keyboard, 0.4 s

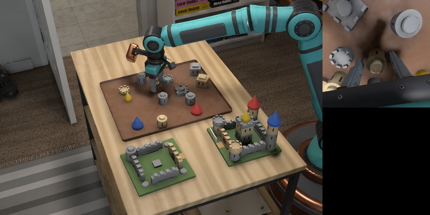R -57 1128 1429, 0 100 0, -42 0 -91, 56. Camera 1165, -2 66 75, 100 4 0

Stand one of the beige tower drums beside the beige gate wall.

> f1 e1 x10
